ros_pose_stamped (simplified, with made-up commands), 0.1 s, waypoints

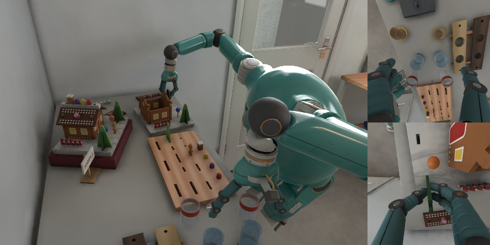R 445 -421 52, 6 1 -100, 96 28 6, 1, tips 0 -9 145, 12 9 147, -12 9 146. L 377 492 194, 1 0 -100, 100 -7 1, 126, tips 0 75 145, 12 -74 147, -12 -74 147. Base. Camera 593 865 652, -16 -85 -51, -99 17 3
right_pose: {position: {x: 0.4449, y: -0.4211, z: 0.0522}, orientation: {x: 0.602, y: 0.798, z: 0.022, w: 0.019}}
right_gripper: {position: 0.0010}
right_thumb: {thumb_x: 0.0000, thumb_y: -0.0092, thumb_z: 0.1453}
right_index: {index_x: 0.0115, index_y: 0.0085, index_z: 0.1467}
right_middle: {middle_x: -0.0115, middle_y: 0.0094, middle_z: 0.1464}
left_pose: {position: {x: 0.3770, y: 0.4918, z: 0.1936}, orientation: {x: 0.732, y: 0.682, z: 0.002, w: 0.004}}
left_gripper: {position: 0.1261}
left_thumb: {thumb_x: 0.0000, thumb_y: 0.0751, thumb_z: 0.1454}
left_index: {index_x: 0.0115, index_y: -0.0741, index_z: 0.1465}
left_middle: {middle_x: -0.0115, middle_y: -0.0741, middle_z: 0.1465}
base: {forward: 0.0000, left: 0.0000, turn_left: 0.000}

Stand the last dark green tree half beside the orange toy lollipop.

right_pose: {position: {x: 0.4450, y: -0.4212, z: 0.0461}, orientation: {x: 0.610, y: 0.792, z: 0.024, w: 0.022}}
right_gripper: {position: 0.0000}
right_thumb: {thumb_x: 0.0000, thumb_y: 0.0017, thumb_z: 0.1401}
right_index: {index_x: 0.0115, index_y: 0.0000, index_z: 0.1432}
right_middle: {middle_x: -0.0115, middle_y: 0.0012, middle_z: 0.1429}
left_pose: {position: {x: 0.3766, y: 0.4919, z: 0.1934}, orientation: {x: 0.733, y: 0.680, z: 0.004, w: 0.003}}
base: {forward: 0.0000, left: -0.0001, turn_left: 0.000}
